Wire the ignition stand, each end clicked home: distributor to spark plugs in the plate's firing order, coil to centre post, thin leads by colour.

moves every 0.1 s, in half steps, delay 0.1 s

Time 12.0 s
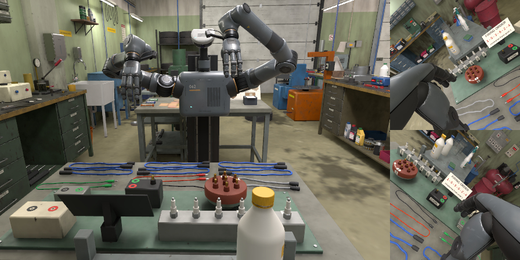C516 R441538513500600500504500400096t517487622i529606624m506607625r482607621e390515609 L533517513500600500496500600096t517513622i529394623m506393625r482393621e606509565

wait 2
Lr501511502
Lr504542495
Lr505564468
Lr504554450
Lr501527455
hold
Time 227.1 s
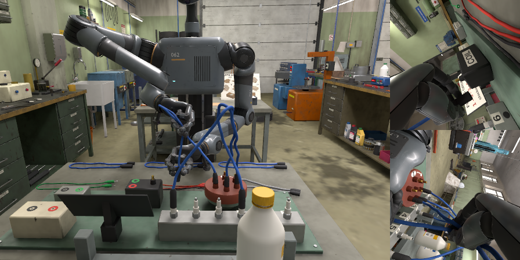C516 R490557444507541409600492504000t516542623i524552625m506544621r486543556e396478503 L487591447494516401599515496014t516468624i525438625m506438625r487460567e559572567

Lt505463483i499515494m500514492
Li499516494r500500497
Lt505467484i499517493m500515492r500500497
Lm500516492r500500497
Lt505468485r500500497
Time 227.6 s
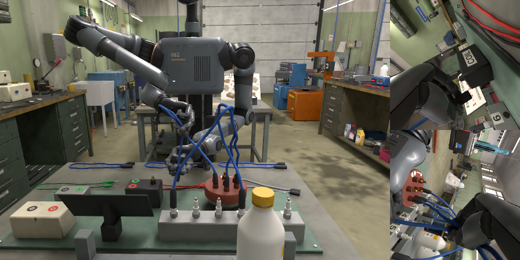C516 R490557444507541409600492504000t516542623i524552625m506544621r486543556e396478503 L487591447494516401599515496010t516465623i525438624m506439624r487460563e559572567

hold
Lr500500497
hold
hold
Lr500499498
L498494502
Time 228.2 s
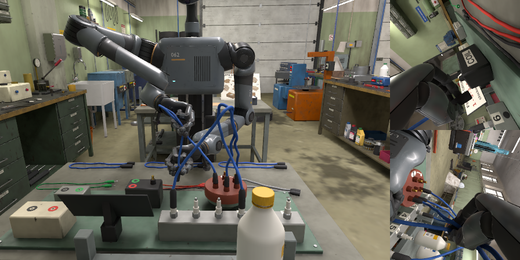C516 R490557444507541409600492504000t516542623i524552625m506544621r486543556e396478503 L487591447494516401599515496010t516465623i525438624m506439624r487460558e559572567

L498484502
L498474502500500498500r500499499
L498472502
L498476502
L499482504
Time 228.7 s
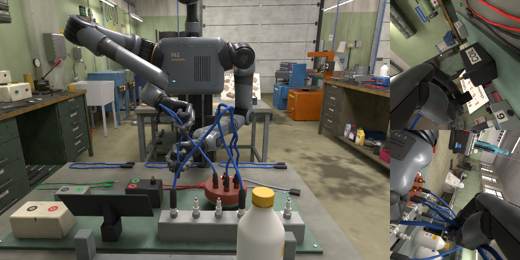C516 R490556444507541409600492504000t516542623i524552625m506544621r486543556e396477503 L487588447494516401599514496010t516465623i525438624m506439624r487458556e559572568

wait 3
Rt505531484i498480491m500492495r500499501
Rt502511495i500498499m500508501r500498504
Rt500482501i502520501m500529504r500498507
Rt501472501i503533500m500539503r500498509
Rt501465502i503528498m500534502r500498508
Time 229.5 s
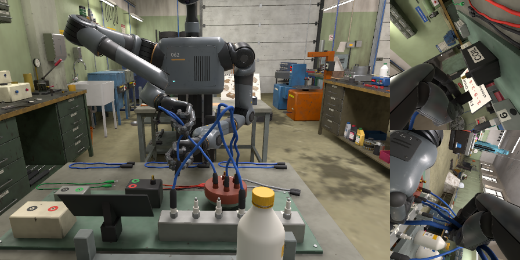C516 R490556444507541409600492504000t517543622i524558626m506551622r487542559e396477503 L487586447494516401599514496010t516465623i525438624m506439624r487458556e559572568

Rt500473499i502522495m500520499r500499507
Rt500488499i501509497m500509499r500500505 L500502500
Rt499496499i500501500m500502500r500500501
hold
Ri500496501m500498500
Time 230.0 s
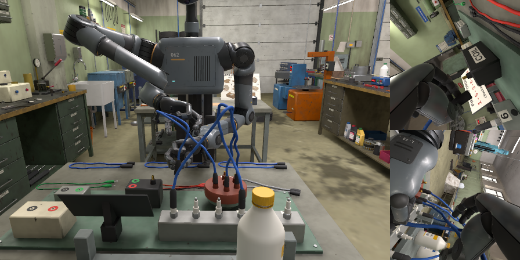C516 R490556445507541409600492504064t517508623i527589623m506587624r487540569e396477503 L487586447494516401599514496010t516465623i525438624m506439624r487458556e559572568

Rr500500499
Ri500499500m500499500
Rr500500499
Rt500501500r500500499
Rr500500499
hold
R500498502r500500499
R502496508
R505494513e512482498
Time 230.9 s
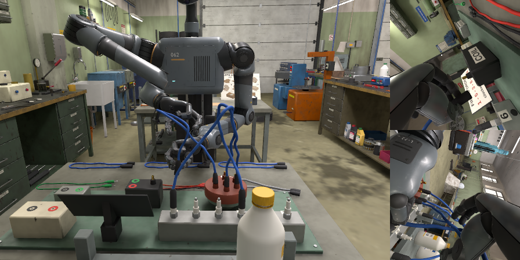C516 R490556445507541409600492504060t517508623i527585624m506585624r487540567e396477503 L487586447494516401599514496010t516465623i525438624m506439624r487458556e559572568

R506492517e521474494
R508492517e519474494
R507494515e521476494
R502492518500496500500e509476504
R492484530500484500500
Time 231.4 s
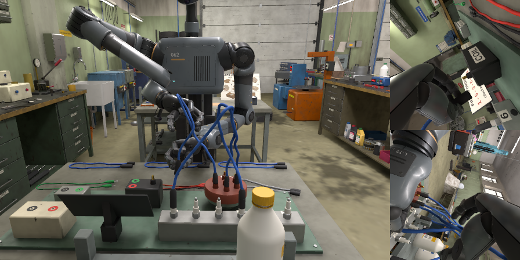C516 R491554449507541409600492505060t517509623i527585624m506585624r487540566e400471502 L487586447494516401599514496010t516465623i525438624m506439624r487458556e559572568

R482480541500474500500r500500501
R479480545500468500500e428514566
R482482543502470500500e407558581
R483484536500474500500e408586587
R480484531498476500500e431570582
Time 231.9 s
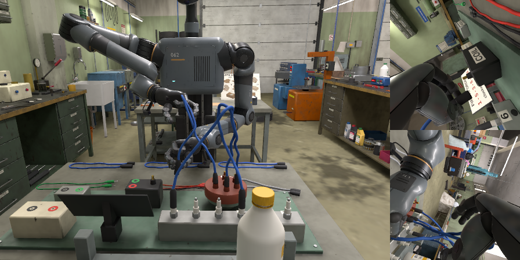C516 R488550460529542414596492528060t517509623i527585624m506585624r487540567e386474516 L487586448494516401599514496010t516465623i525438624m506439624r487458556e559572568

R486488521498482500500e466538552
R496494509
R502498502
hold
hold
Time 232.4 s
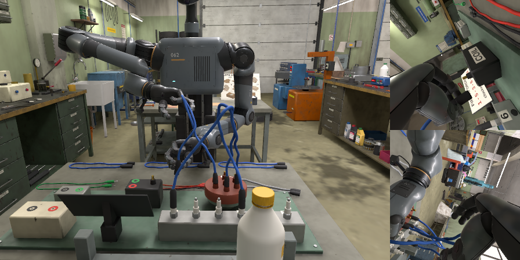C516 R486548464537542417592492537060t517509623i527585624m506585624r487540567e376483528 L487586447494516401599514496010t516465623i525438624m506439624r487458556e559572568

hold
L533486520500504498500
L569474539497508496500
L589472543497510496500
L591474534497508496500
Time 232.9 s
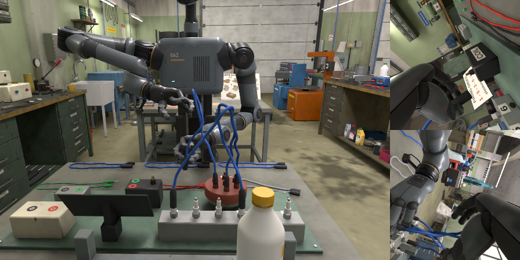C516 R486548464537542417592492537060t517509623i527585624m506585624r487540567e376483528 L496582453490515402599513492010t516465623i525438624m506439624r487458556e569570570

L590476522497508496500
L592480511497508496500
L594482501497506496500
L596486492497504496500
L597486484497506496500
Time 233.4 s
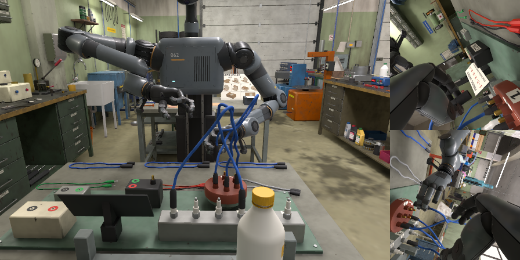C516 R486548464537542417592492537060t517509623i527585624m506585624r487540567e376483528 L521577456484514402598509485010t516465623i525438624m506439624r487458556e598555571

L593486475497506496500
L588486459497506496500
L579486447497506496500
L568488435497506496500t506469485i499518493r500499500e534452436
L558488425497506496500
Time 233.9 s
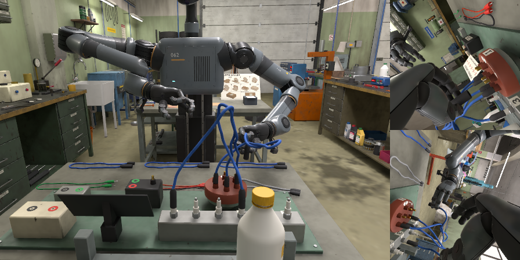C516 R486548464537542417592492537060t517509623i527585624m506585624r487540567e376483528 L544573446477513403597506478010t516465623i525438624m506439624r487458556e615537562

L546488415497506496500
L532492410497506496500
L513494407497508496500
L499496406497508496500
L484500405497508496500
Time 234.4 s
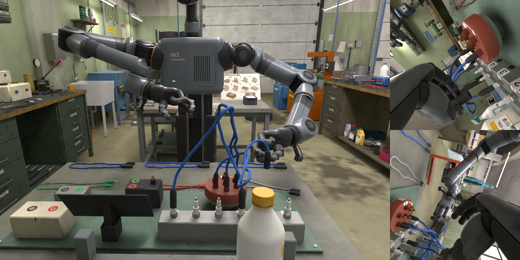C516 R486548464537542417592492537060t517509623i527585624m506585624r487540567e376483528 L552570422471511405596502471010t516465623i525438624m506439624r486457556e617531540

R500500500500498500500 L473506408499508496500
L470522414499506496500
L472534426
L483526457500502498500
hold
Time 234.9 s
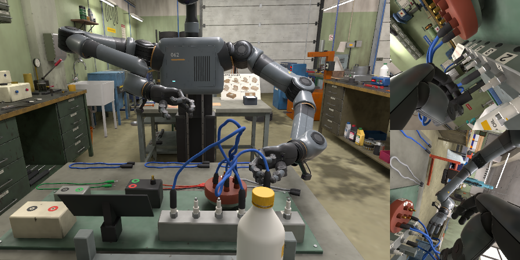C516 R486548464538542417592492538060t517509623i527585624m506585624r487540567e376483528 L546575400466510406594499466010t516465623i525438624m506439624r486457556e606535517

R500498502
L500498502502498500500
L500500500
hold
hold
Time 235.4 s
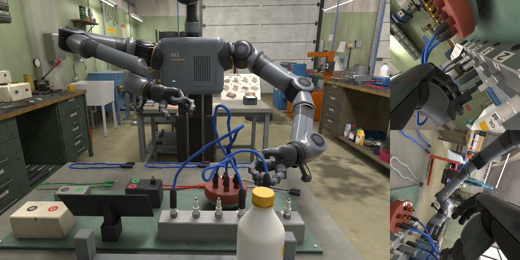C516 R487548464538542417592492538060t517509623i527585624m506585624r487540567e376483528 L546576400466511407594498466010t516465623i525438624m506439624r486457556e604536515

hold
L502498500
L504500497
hold
hold
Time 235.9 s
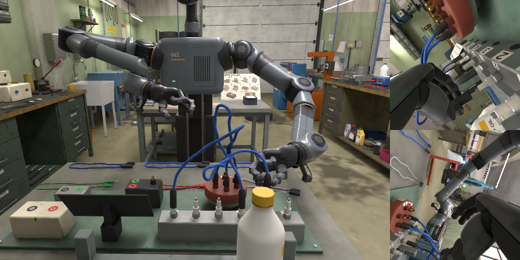C516 R487548464538542417592492538060t517509623i527585624m506585624r487540567e376483528 L546576399466511406594498466010t516465623i525438624m506439624r486457556e604536514

hold
hold
L500506498502500508500
L498514498505500513500
L498516498
L500514498
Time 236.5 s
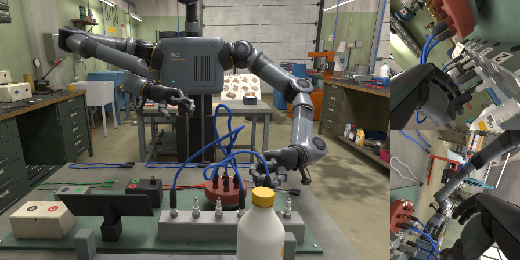C516 R486548464538542417592492538060t517509623i527585624m506585624r487540567e376483528 L546577399466511407594503466010t516465623i525438624m506439624r486457556e602537514

L500516500
L500520500
L500514500
hold
hold
